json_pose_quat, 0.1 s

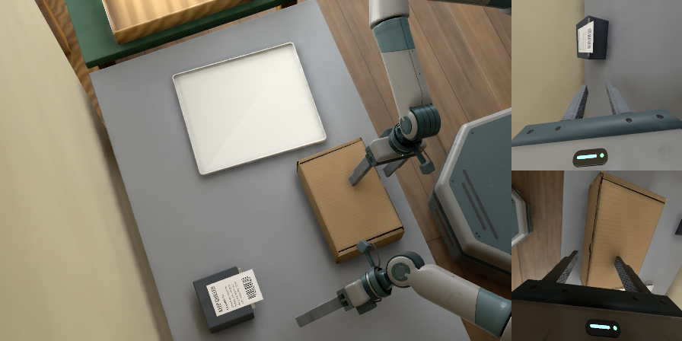R 611 -32 80, 34 1 -94, 94 2 34, 90. L 884 239 103, 86 1 -51, -50 -19 -85, 45. Base. Camera 1026 498 1850, -8 -34 -94, -94 34 -4
{"right": {"position": [0.611, -0.032, 0.080], "rotation": [0.120, 0.688, 0.705, 0.124], "gripper": 0.090}, "left": {"position": [0.884, 0.239, 0.103], "rotation": [0.320, -0.672, 0.551, -0.377], "gripper": 0.045}, "base": [0.000, 0.000, 0.000]}

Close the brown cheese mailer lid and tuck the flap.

{"right": {"position": [0.611, -0.032, 0.075], "rotation": [0.119, 0.688, 0.706, 0.123]}, "left": {"position": [0.913, 0.240, 0.100], "rotation": [0.349, -0.623, 0.603, -0.356]}}
